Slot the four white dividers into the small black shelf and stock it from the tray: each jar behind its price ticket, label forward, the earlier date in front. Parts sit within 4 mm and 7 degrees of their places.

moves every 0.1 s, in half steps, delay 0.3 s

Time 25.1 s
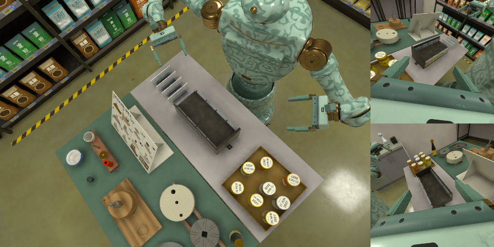C570 R457713396535545418407505464110e444709511 L569717330411544515517501599110e646756341

hold
R501496502 L501496502e505494502
R501486502e503480503 L501486502e520476508
R501474504e504464505 L503474503e528460514
R503464503e504456505 L503466503e529448517
R503456501498500501500e501452504 L501456504498500501500e526440514
R501450502e498452501 L501448502e525434511
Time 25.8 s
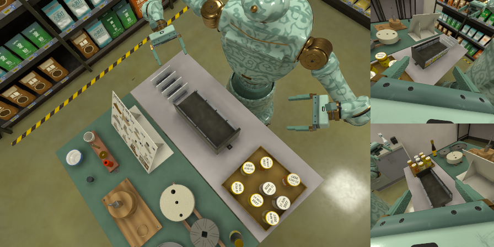C570 R457710397535545418407505464110e445705511 L569714330411544515517501599110e650751342

R501450502e498454501 L500450500e520436510
R500452500e498456501 L500454500e518440511
R500456500e497458499 L500458500e516446509
R500462500e498462501 L502462499e512452511
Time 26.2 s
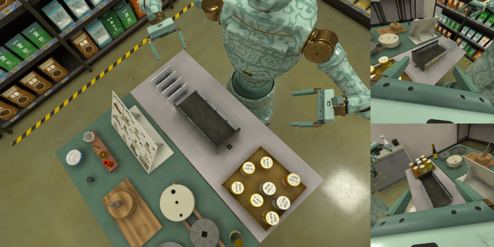C570 R458700397535544417407505464110e445695512 L569703331411544514517502599110e655737345

R500462500e498462501 L500460500e512450511
R500458500e498458501 L501456502e512446511
R501456502e498456501 L501458502e512446511
R501454502e498458501 L500456500e513442508
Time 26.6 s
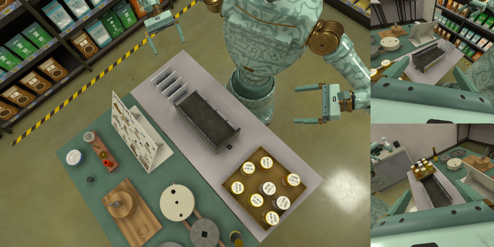C570 R458690397535544417407505464110e444686512 L569694330411544514517502599110e658725347

R500460500e497460499 L499458498e511446509
R499460498e497460499 L499458498e511446507
R500458500e497462499 L500460500e511448507
R500462500e497464499 L502462499e509452508
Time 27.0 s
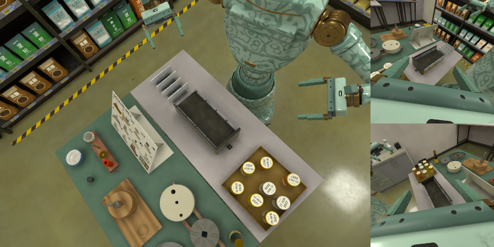C570 R458680397535544417407505464110e444677512 L569683330411544514517502599110e660712349

R500460500e497462499 L500460500e509448508
R500458500e497460499 L500458500e511444509
R500460500502500499500e499458498 L500458500e511442509
R500466500e500458500 L500466500502500499500e512448511
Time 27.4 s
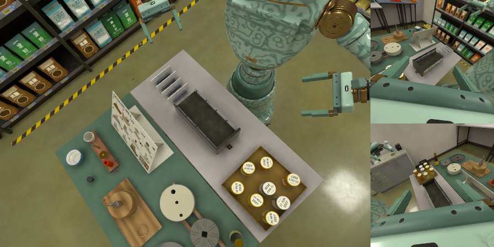C570 R458672397535544417407505464110e443668511 L569676330411544515517502599110e663701351

R499476498e501462504 L500476500e510458511
R499486498e503476503 L499486498e509472508
R500496500e501494502 L499496498e507484502
hold
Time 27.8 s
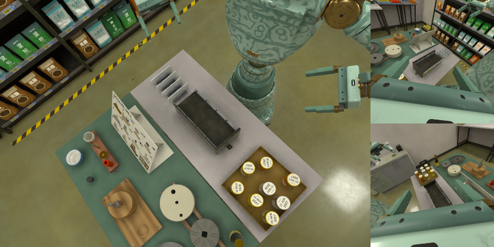C570 R457665396535545418407505463110e443659511 L569668330412544515517501598110e665689353

hold
hold
hold
B501500496
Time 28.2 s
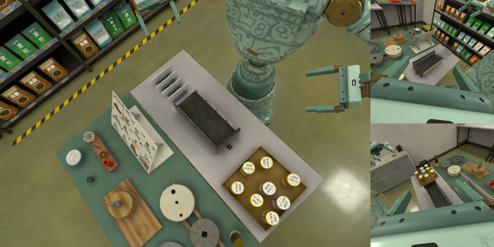C570 R457664396535545418407505464110e443659511 L569668330412544515517501598110e666687353

B505502484
B511503467
B516505452
B519505442
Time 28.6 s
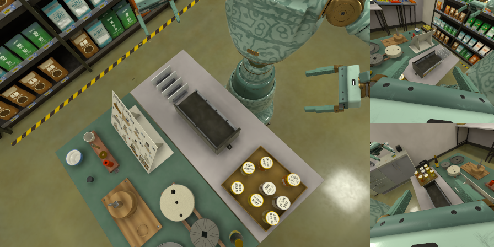C570 R456664398533545417406505465110e444659513 L566668329412544517519501598110e664687350

B520506438
B520505441
B517505449
B512504463
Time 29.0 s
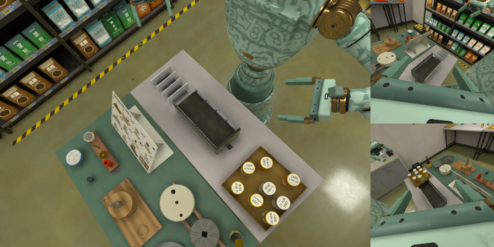C570 R447664409519545413402505482110e455659524 L544668322416544531535501594110e644687327

B506502481
hold
hold
hold
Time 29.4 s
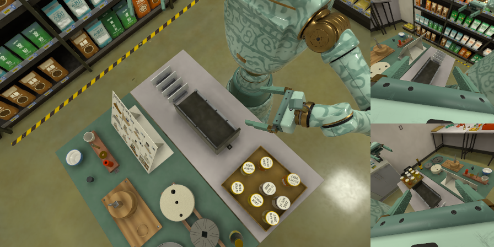C570 R441664417509545411400505493110e463659531 L528668320420544541546501589110e628687313

hold
hold
hold
hold
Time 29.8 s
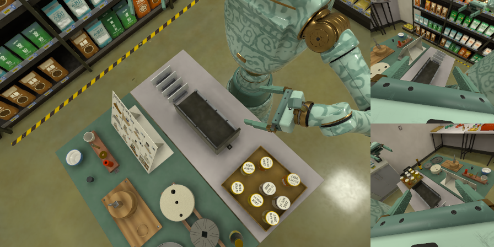C570 R442664417509545411400505493110e463659531 L528668321420544541546501589110e628687314

hold
R501498497498500501500
R502498489494498500500
R504496480489496498500
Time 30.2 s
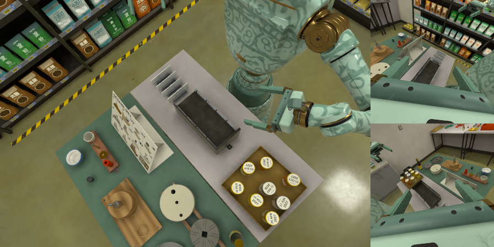C570 R442664417509545411400505493110e463659531 L528668321420544541546501589110e628687314

R503492472482496496500
R503490465477498495500
R502488457473498495500
R499488454468500492500
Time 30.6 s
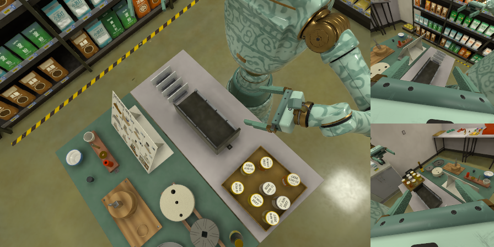C570 R442663413511537408401506490110e461661530 L528668321420544541546501589110e628687314

R492488452465506491500
R485490450464512487500
R475498451465518484500
R464508455468524481500
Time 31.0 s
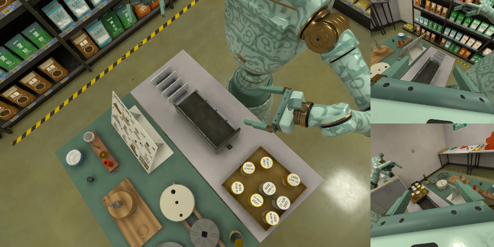C570 R442661403512514402401509490110e456666525 L528668321420544541546501589110e628687314

R457524460472530480500
R452544466480538477500e484552465
R450566471489542474500e487556462
R452592476502544474500e490556465
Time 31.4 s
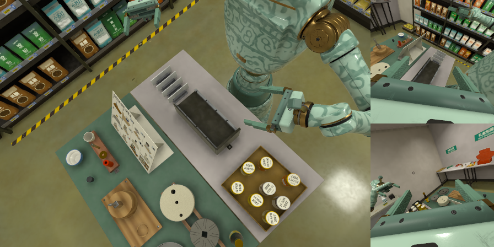C570 R435663393494490401402522503110e451677518 L528668321420544541546501589110e628687314

R460612482512544473500e493558462
R473630490523542473500e500560462
R491644499534538476500e504558463
R508648506541532478500e507556464
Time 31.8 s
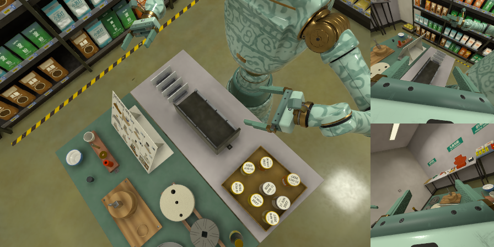C570 R424682387461493408415540533110e449689510 L528668321420544541546501589110e628687314

R525646512546526480500e511556465
R540640518549520481500e514552466
R552626522550512485500e514548468
R558610527551506487500e516544471
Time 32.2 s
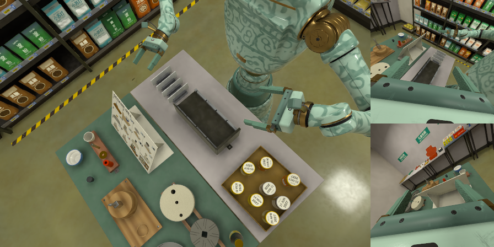C570 R425714388442527423433538564110e450702502 L528668321420544541546501589110e628687314

R560594528547500488500e517538475
R558578527541496490500e516532478
R551562525536494494500e514528480
R543548519530494496500e513522483
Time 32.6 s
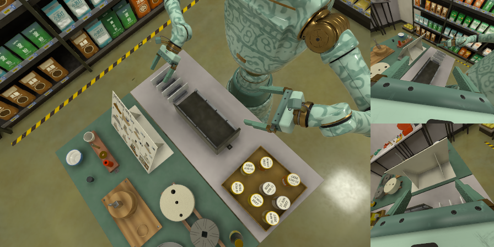C570 R438739394442557442439517577110e454712496 L528668321420544541546501589110e628687314

R532534514521496495500e511516488
R521520512514496497500
R511510507
R503502501502500499500
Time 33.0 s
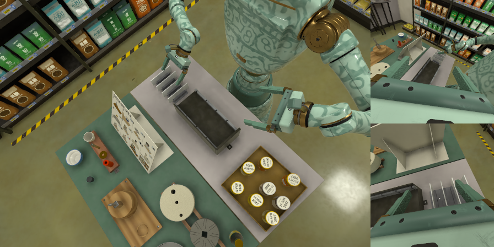C570 R447750398447571454436502577110e457717493 L528668320420544541546501589110e628687314

hold
R500498500
hold
hold
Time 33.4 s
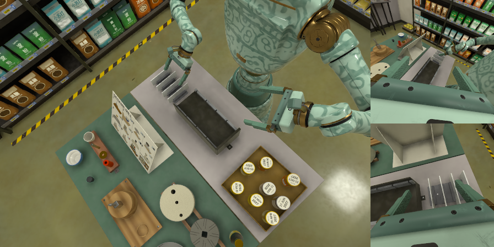C570 R449751399448573456435500576110e457717492 L528668320420544541546501589110e628687314

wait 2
L498494505500502506500e501502502
L494488508502506512500e501506502
L492480513505508520500e501508504
L488472515505508526500e504512505
L488464515507508533500e504514507
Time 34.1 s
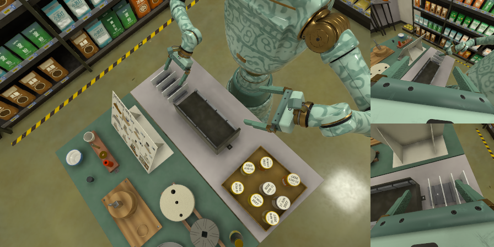C570 R449751399448573456435500576110e457717492 L528667321419542542547502588110e628688314

L489456510509506539500e505516509
L491448503511500545500e506520513
L493440492515494550500e510524516
L497438478519488550500e512524517
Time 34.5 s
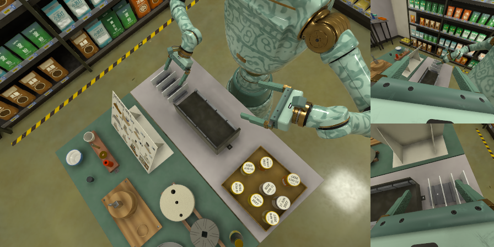C570 R449751399448573456435500576110e457717492 L525661324415522548551509585110e629690315

L500440458524478551500e513524519
L505448435527468548500e514526523
L510462412531458540500e517526526
L516484393536448530500e518526528
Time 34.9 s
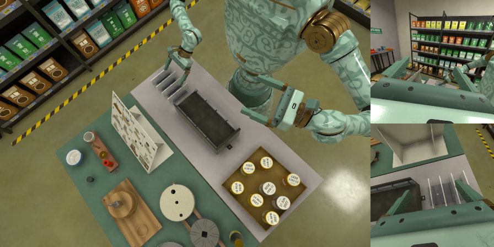C570 R449751399448573456435500576110e457717492 L524648321411484543541516590110e632695319

L523514376538442519500e521526531
L529546368540438505500e524522532
L534580370541438490500
L538614381544440474500e524516534
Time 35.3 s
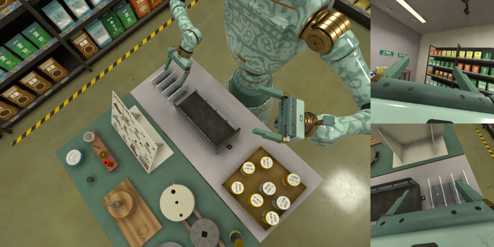C570 R449752399448573456435500576110e457717492 L527642300412454505505500600110e636700325

L546640400544446462500e527512535
L551664428544456449500e527508535
L557674457544466443500e527506535
L561672486543476439500e526502533
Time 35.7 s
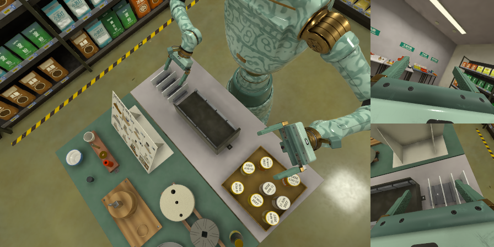C570 R449751399448573456435500576110e457717492 L535662273417470452460473587110e641703332

L563662506538486438500e522500528
L563642519532494440500e516500522
L562620525527502444500e512500517
L557600531525506449500e508498512
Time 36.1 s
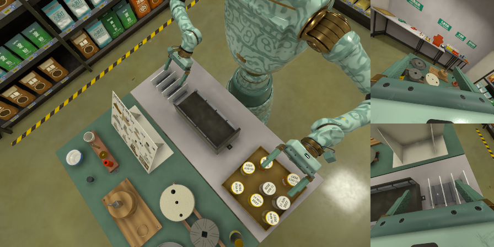C570 R449751399448573456435500576110e457717492 L547699265429523433430473566110e647704340

L552584535522508454500e507496508
L546566535519512462500e506496506
L539552533517512469500e506498506
L531540528513510477500e504498505
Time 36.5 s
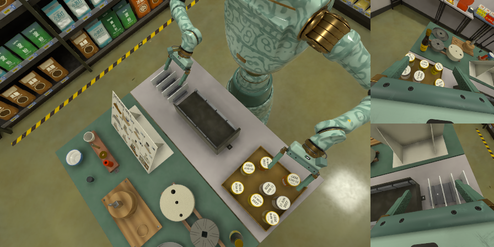C570 R449751399448573456435500576110e457717492 L560725271445561443423490563110e649705344

L524526519509508482500e503498503
L515514512507506489500e502498499
L506506506
hold
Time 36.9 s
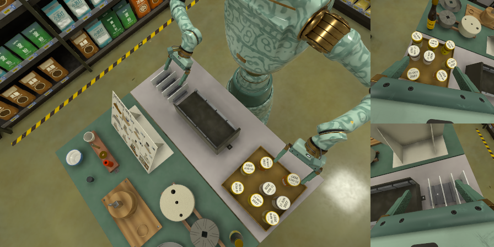C570 R449751399448573456435500576110e457717492 L568736278456577455428499569110e650705345

hold
hold
hold
R500516494500500500460
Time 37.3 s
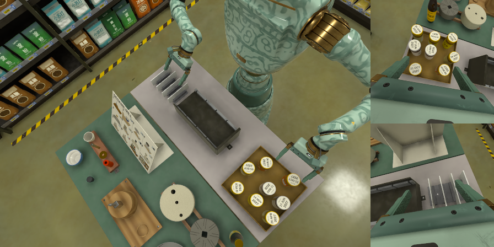C570 R449751399448573456435500576110e457718492 L569737279457580457429500570110e651705345

R497534486500500500460
R497550478500500500460
R497562473498498501460
R497562473498498501468
R497556478
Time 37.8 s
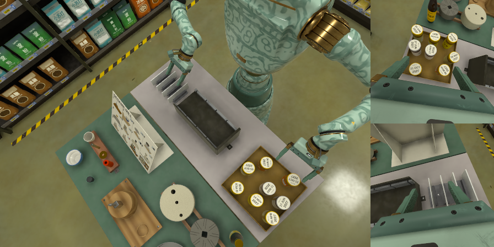C570 R448758396448573456435500576068e459720490 L569737279457580457429500570110e651705345

R496544482
R498532488
R500514494499498503500
R502504499
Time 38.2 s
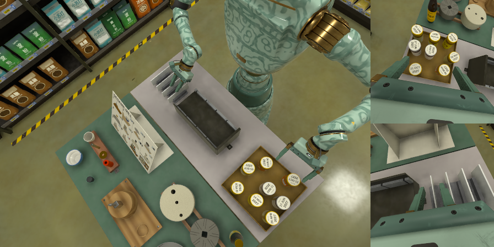C570 R448771391448573455435500576036e461723486 L569737279457580457429500570110e651705345

R501500502500500500500
hold
hold
R494512496
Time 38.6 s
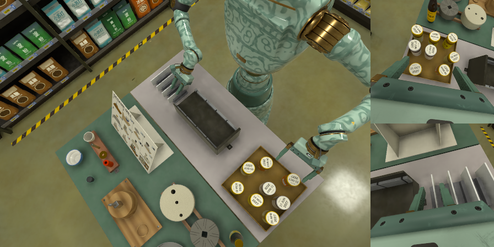C570 R448773390448572454434500576036e461724485 L569737279457580457429500570110e651705345

R490526491
R487534487
R485534486
R487530487
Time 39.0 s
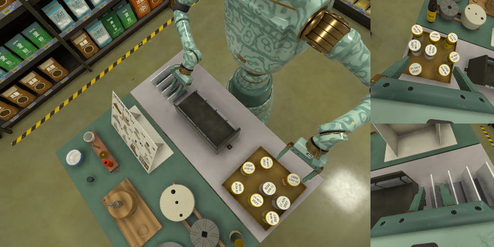C570 R446776389448572455435500576036e462724484 L569737279457580457429500570110e651705345

R490522491
R496512495
hold
hold
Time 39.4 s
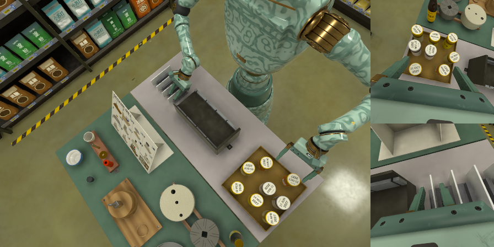C570 R444782386448572455435500576036e462725480 L569737279457580457429500570110e651705345

hold
R499500503500500500464
hold
hold
R502498499
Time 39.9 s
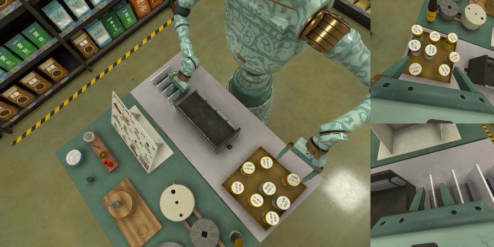C570 R443783386448572454435500576034e462725480 L569737279457580457429500570110e651705345

R502488499
R502470499
R504448501
R510426503499500498500
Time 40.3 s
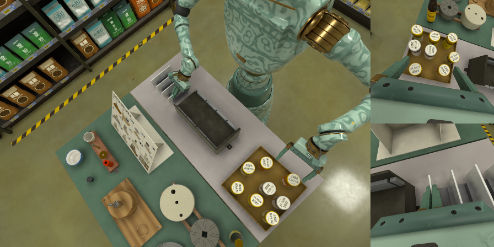C570 R443782387447572455435500576003e462725481 L569737279457580457429500570110e650705345

R517416501
R532416487500502500500
R547434463
R559464438
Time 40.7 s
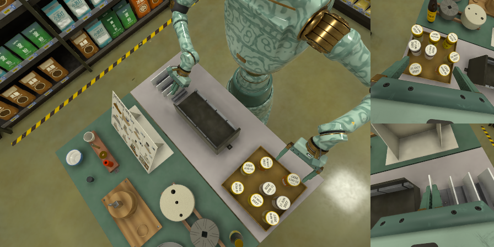C570 R445768387448572454434501576003e460723482 L569737279457580457429500570110e651705345

R566488422
R567498418
R567500418
R568500420
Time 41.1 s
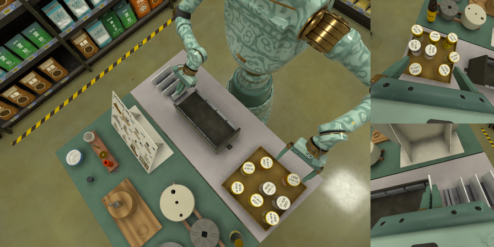C570 R457759375448572455435500576003e465728468 L569737279457580457429500570110e651705345

R568500420
R567500418
R567500418
R566500420
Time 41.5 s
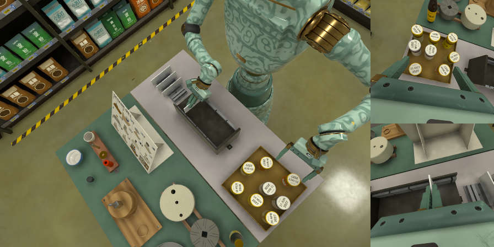C570 R472759357447572455435500576003e477732448 L569737279457580457429500570110e650705345

R563502426
R557500432
R546500444
R534500459e524472458
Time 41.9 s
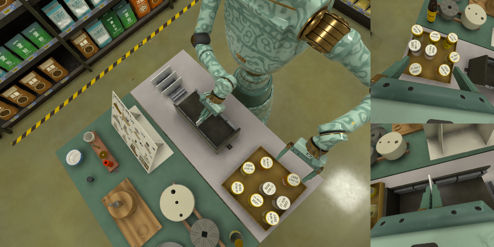C570 R486760339447572455436500576003e489728430 L569737279457580457429500570110e651705345

R521500474e507478472
Re501490489
hold
R501500502
